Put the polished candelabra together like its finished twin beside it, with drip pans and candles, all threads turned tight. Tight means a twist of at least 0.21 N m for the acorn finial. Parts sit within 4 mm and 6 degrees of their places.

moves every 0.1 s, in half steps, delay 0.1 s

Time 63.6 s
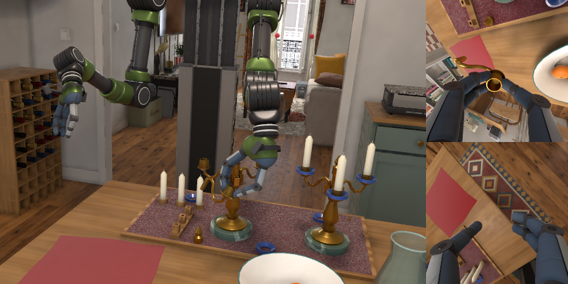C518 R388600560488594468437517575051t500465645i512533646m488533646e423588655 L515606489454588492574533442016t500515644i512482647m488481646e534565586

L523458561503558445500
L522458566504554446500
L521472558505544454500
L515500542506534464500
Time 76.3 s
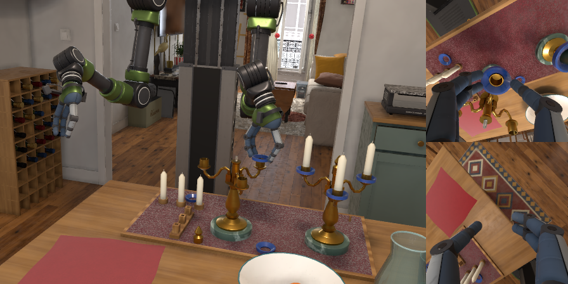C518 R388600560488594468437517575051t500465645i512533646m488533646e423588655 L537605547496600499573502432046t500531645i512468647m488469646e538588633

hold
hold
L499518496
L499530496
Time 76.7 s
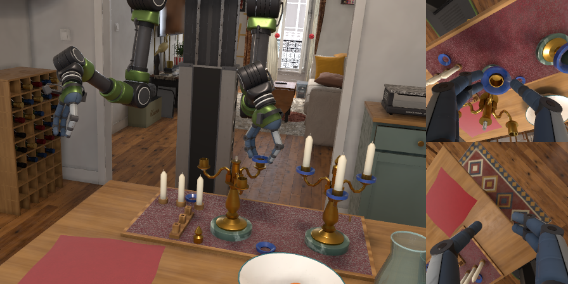C518 R388600560488594468437518575051t500465645i512533646m488533646e423588655 L537606547496600499573502432046t500531645i512468647m488469646e538588633

L499528496
L500518497
hold
hold
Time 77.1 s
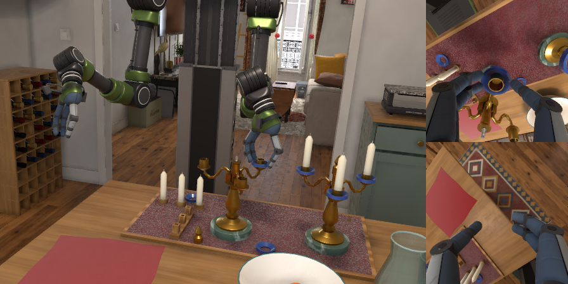C518 R388600560488594468437518575051t500465645i512533646m488533646e423588655 L537609546496600499573502432046t500531645i512468647m488469646e538588634

hold
hold
Lt500494499i500506499m500505499
Lt500499500i500501500m500501500
Lt500501500i500499500m500499500
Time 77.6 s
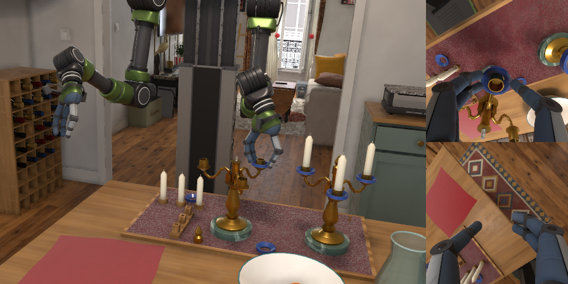C518 R388600560488594468437518575051t500465645i512533646m488533646e423588655 L537609546496600499573502432047t500532645i512468647m488468646e538588634

L500500497t500502500i500497500m500497500
L500480497t500503500i500496500m500496500
L497458500498498501500t500506500i500494500m500494500
L491438511494492502500t500511500i500490500m500490500
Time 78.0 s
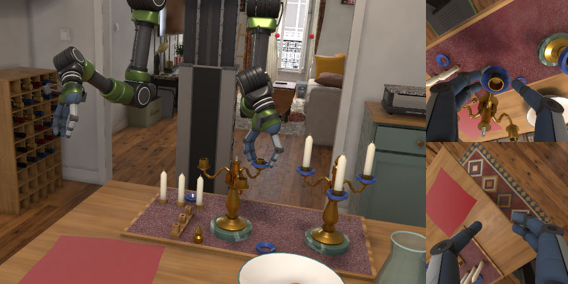C518 R388600560488594468437518575051t500465645i512533646m488533646e423588655 L537606547496600499574502432054t500536645i512464647m488464646e538588633

L478436527491488505500
L459462553488484505500m500494500
L443498578487482506500t500503500
L431532595487480506500
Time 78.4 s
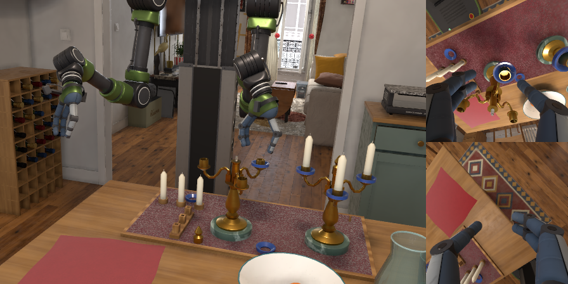C518 R388600560488594468437517575051t500465645i512533646m488533646e423588655 L533598552494600493578500437071t500544645i512456647m488457646e537588634

L427552599485478507500
L423566597488480505500
L420574591493484504500
L413582577500490503500
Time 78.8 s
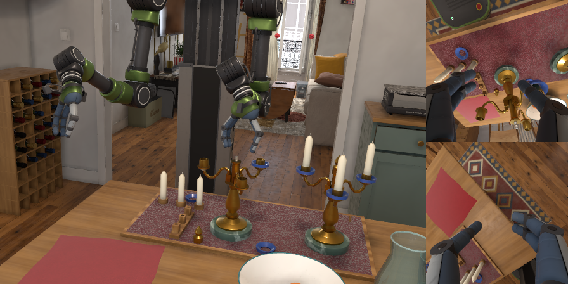C518 R388600560488594468437518575051t500465645i512533646m488533646e423588655 L519608570492598484585498448072t500545645i512456647m488456646e543589656

L408588562504496502500
L402594542510500499500
L399596526516506497500
L398598513519510494500
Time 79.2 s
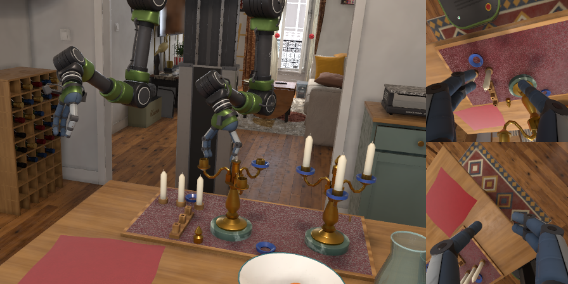C518 R388600560488594468437517575051t500465645i512533646m488533646e423588655 L504622579493599487586499449072t500545645i512456647m488456646e545589656

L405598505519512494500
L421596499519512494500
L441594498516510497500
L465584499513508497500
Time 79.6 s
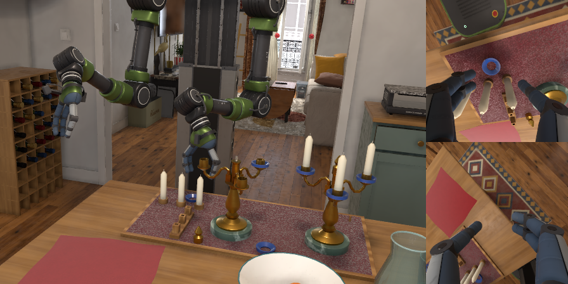C518 R387600560488594468437517575051t500465645i512533646m488533646e423588655 L490638580497600498582502443072t500545645i512456647m488456646e538590648

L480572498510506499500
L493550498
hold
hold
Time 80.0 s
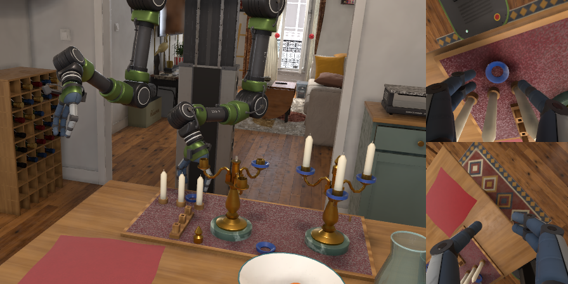C518 R387600560488594468437518575051t500465645i512533646m488533646e423588655 L487647581497600502581503441072t500545645i512456647m488456646e536589646

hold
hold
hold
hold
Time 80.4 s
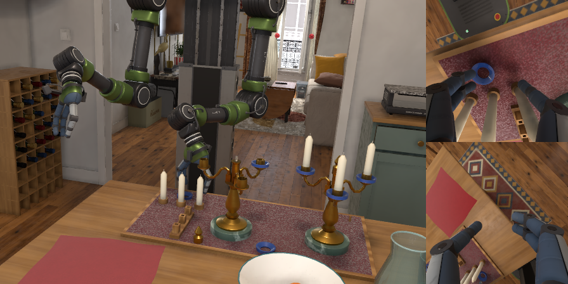C518 R387600560488594468437518575051t500465645i512533646m488533646e423588655 L487647580497600502581504441072t500545645i512456647m488456646e536589646

hold
L483500517498498501500
L462494535
L435486544497510500500
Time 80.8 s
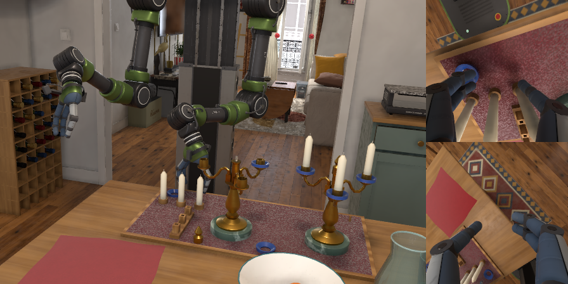C518 R388600560488594468437518575051t500465645i512533646m488533646e423588655 L485646583497600501581504442072t500545645i512456647m488456646e536590647

L419482540499524498500
L427500525500532497500
L447520511503530497500
L470526502502520499500
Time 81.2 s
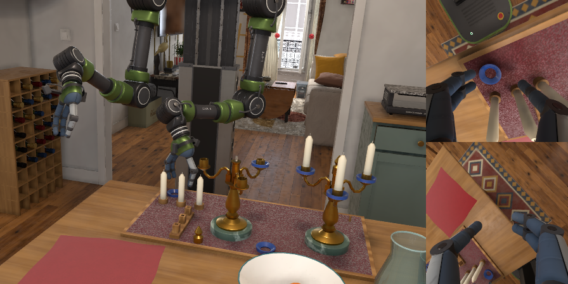C518 R387600560488594468437518575051t500465645i512533646m488533646e423588655 L474645588498600501572502431072t500545645i512456647m488456646e533589645

L486518499501512502500
hold
hold
hold
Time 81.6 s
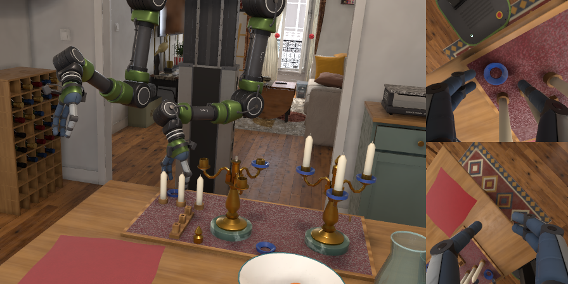C518 R387600560488594468437518575051t500465645i512533646m488533646e423588655 L472647589498600502569503427072t500545645i512456647m488456646e532589645

hold
L500522497t500495500i500505500m500505500
L500540497
L500552497t500495500i500505500m500505500
L500550497t500495500i500505500m500505500
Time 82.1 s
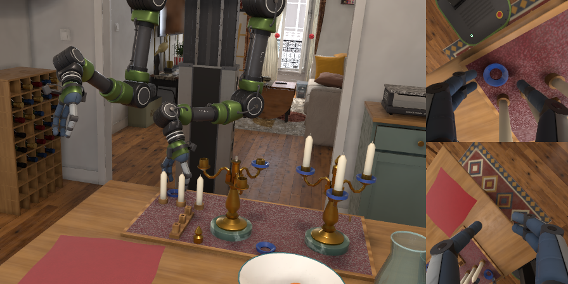C518 R387600560488594468437518575051t500465645i512533646m488533646e423588655 L472650588498600502569503427065t500542645i512460647m488460646e532589645

L500536497t500495500i500505500m500505500
Lt500495500i500505500m500505500
L499510498t500495500i500505500m500505500
Lt500495500i500505500m500505500
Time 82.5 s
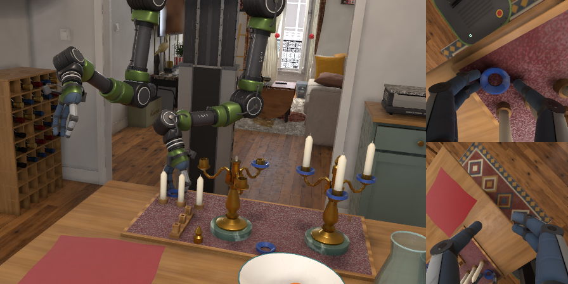C518 R387600560488594468437518575051t500465645i512533646m488533646e423588655 L472656588498600502569503427054t500536645i512465647m488465647e532589644

Lt500495500i500505500m500505500
Lt500495500i500505500m500499500
Lt500499500i500501500m500501500
Lt500495499i500504499m500504499
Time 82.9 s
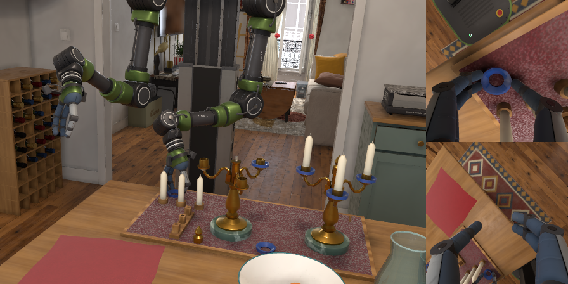C518 R387600560488594468437518575051t500465645i512533646m488533646e423588655 L472656589498600502569503427048t500533646i512468647m488467647e532589644

L503494497500496503500t500491498i500507498m500509499
L503478497498490507500t500489497i500509498m500510498
L506464498495480515500
L509456498491470523500t500489497i500509498
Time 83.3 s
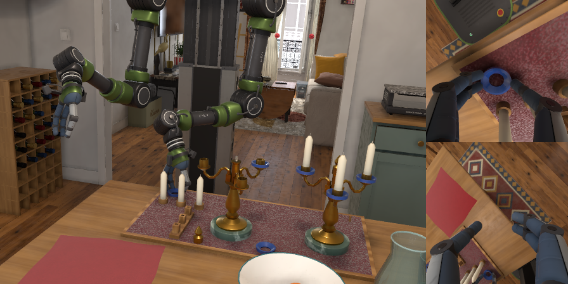C518 R387600560488594468437518575051t500465645i512533646m488533646e423588655 L472653588495600501571504430046t500531645i512469647m488468646e533589645

L513456497489460530500t500489498
L519458494487454534500m500510498
L525460495486448539500
L530462493485442541500
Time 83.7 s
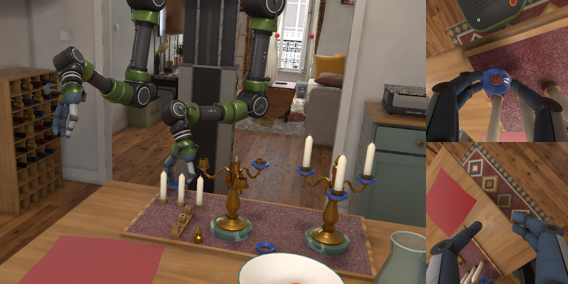C518 R387600560488594468437518575051t500465645i512533646m488533646e423588655 L474646588479598492583513446045t500531645i512469647m488468646e541590650

L533464493487438543500
L535466491486436546500
L535468491488434547500
L536470493489434546500
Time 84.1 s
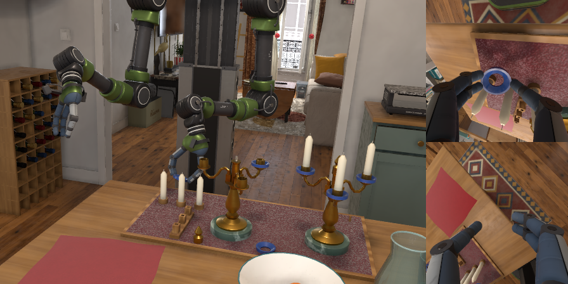C518 R388600560488594468437518575051t500465645i512533646m488533646e423588655 L478639587462589474591532476045t500531645i512469647m488468646e550589659

L535470491491432545500
L532470491494432545500
L529472491494430545500
L528472489495430544500
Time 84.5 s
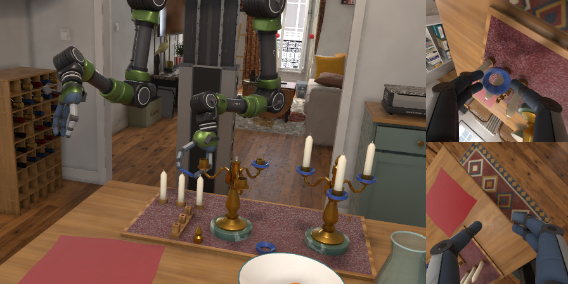C518 R388600560488594468437518575051t500465645i512533646m488533646e423588655 L484633585455576453583555508045t500531645i512469647m488468646e557587666

L527472488497430542500
L525472484499430543500
L521472482502428543500
L520472480504428541500
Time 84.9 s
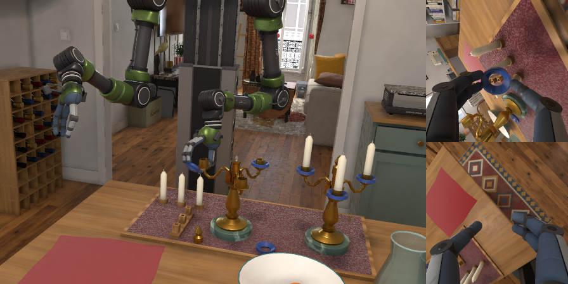C518 R388600560488594468437518575051t500465645i512533646m488533646e423588655 L488628583460564434559573536045t500531645i512469647m488468646e561585670

L517472477505428540500
L516472476507428542500
L514472473508428540500
L512474471511428541500
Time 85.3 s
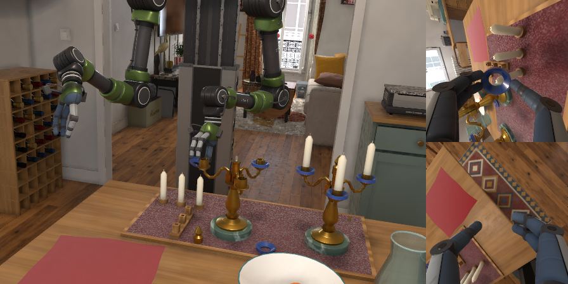C518 R388600560488594468437518575051t500465645i512533646m488533646e423588655 L491623579475559423521581555045t500531645i512469647m488468646e560585671

L510474468514430538500
L508474467517430538500
L504472465518430537500
L503474463518428537500
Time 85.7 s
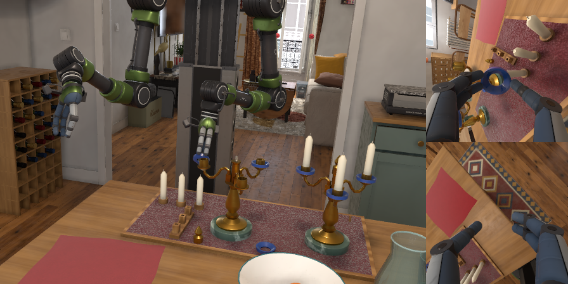C518 R388600560488594468437518575051t500465645i512533646m488533646e423588655 L493618575494562421480576561045t500531645i512469647m488468646e555587667

L502474459520428536500
L501474457523428536500
L499472456527430535500
L501472455527430535500
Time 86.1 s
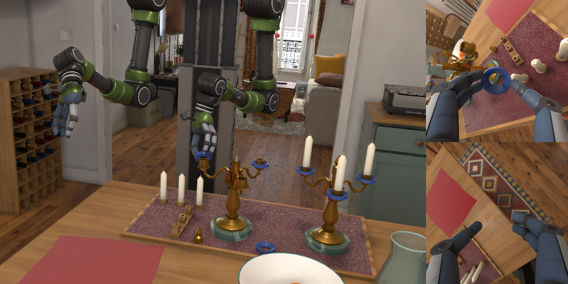C518 R388600560488594468437518575051t500465645i512533646m488533646e423588655 L494614569510569429446564555045t500531645i512469647m488468646e549589661

L501472452530432535500
L501472452531432534500
L501470449533432532500
L503468448536432533500
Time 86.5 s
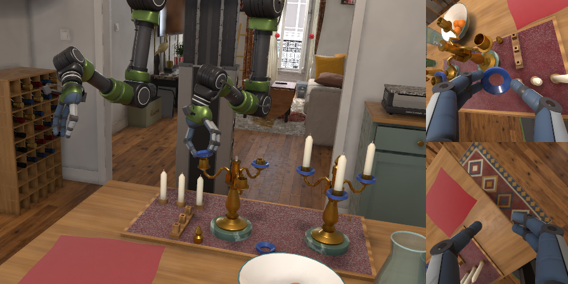C518 R387600560488594468437518575051t500465645i512533646m488533646e423588655 L494608562520585450414539533045t500531645i512469647m488468646e538590646

L503468445537434531500
L503466442537436531500
L504468439536438530500
L505472441536444527500
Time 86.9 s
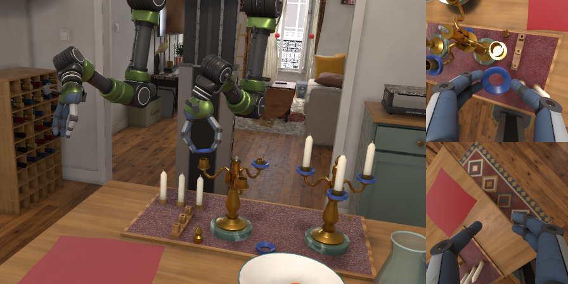C518 R387600560488594468437518575051t500465645i512533646m488533646e423588655 L494603555518595473402521508045t500531645i512469647m488468646e533588634

L504488449531452524500
L504508465523464517500
L503518479515476511500
L501516489
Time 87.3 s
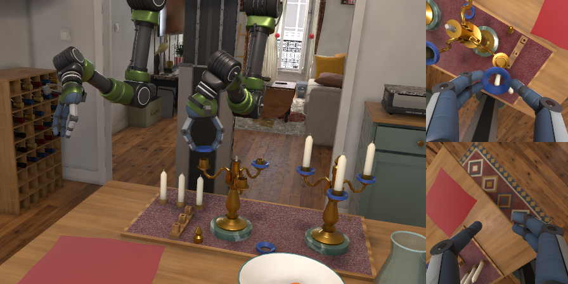C518 R387600560488594468437518575051t500465645i512533646m488533646e423588655 L494601547508600497402508480045t500531645i512469647m488468646e531585622

hold
hold
hold
L500506482503500500500
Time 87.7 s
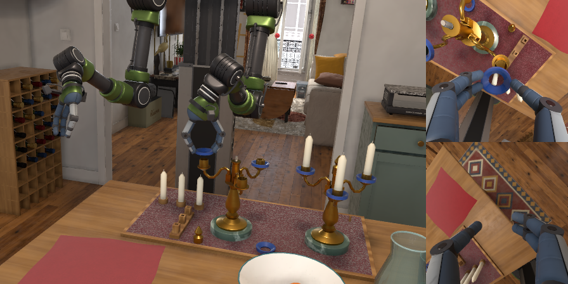C518 R388600560488594468437518575051t500465645i512533646m488533646e423588655 L494602546507600499403506477045t500531645i512469647m488468646e531585621

L500508466507500499500
L501510457508500501500
L502512462508500501500
L502514475
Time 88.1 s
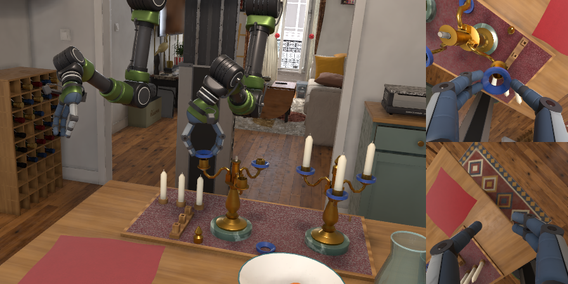C518 R388600560488594468437518575051t500465645i512533646m488533646e423588655 L494603541507600503403507477045t500531645i512469647m488468646e530583616

L501516486
L499516493
L499516496
hold
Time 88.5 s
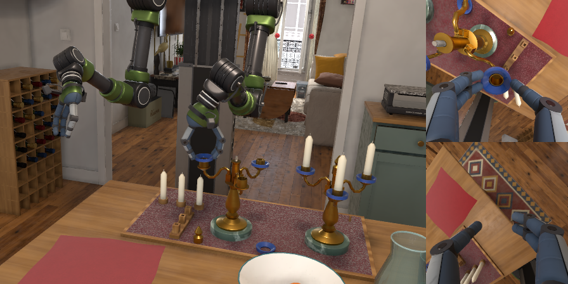C518 R388600560488594468437518575051t500465645i512533646m488533646e423588655 L494605540507600504403508477045t500531645i512469647m488468646e530582615

hold
hold
hold
L502518499
L503530497
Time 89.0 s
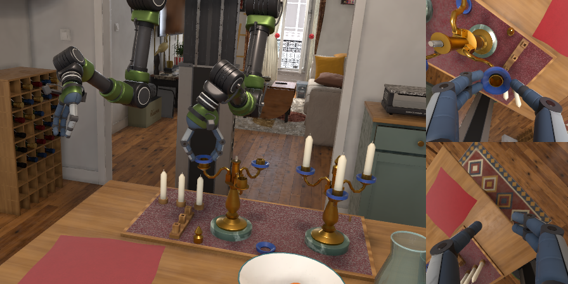C518 R388600560488594468437518575051t500465645i512533646m488533646e423588655 L494606540507600504403507477045t500531645i512469647m488468646e530582615

L503530497
hold
hold
hold
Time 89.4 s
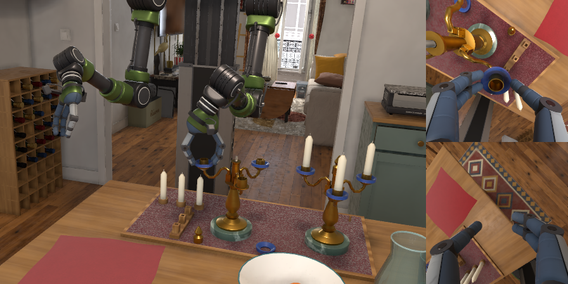C518 R388600560488594468437518575051t500465645i512533646m488533646e423588655 L495609540507600504403507477045t500531645i512469647m488468646e530583616

hold
hold
Lt500493499i500506499m500506499
Lt500498500i500501500m500502500
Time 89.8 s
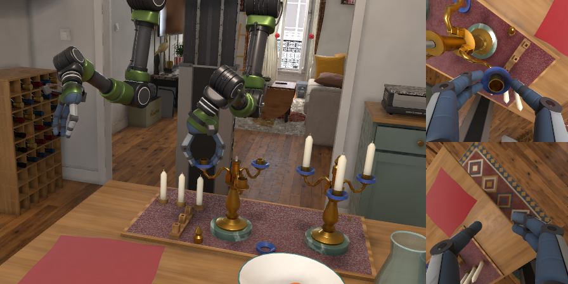C518 R388600560488594468437518575051t500465645i512533646m488533646e423588655 L495609540507600504403507477046t500532645i512469647m488468646e530583616

Lt500501500i500499500m500499500
L499500496t500502500i500497500m500497500
L499480496500498500500t500503500i500496500m500496500
L505458493t500505500i500495500m500495500
L523436483500492500500t500511500i500489500m500490500
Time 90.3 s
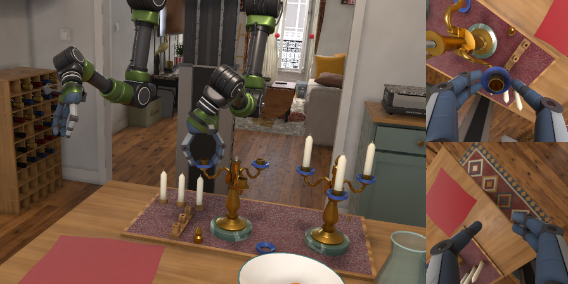C518 R388600560488594468437518575051t500465645i512533646m488533646e423588655 L495607540507600504403507476052t500534645i512466647m488465647e530582615

L544426471500488500500t500510500
L569426455498482501500
L590436442498480501500
L606452431498476501500
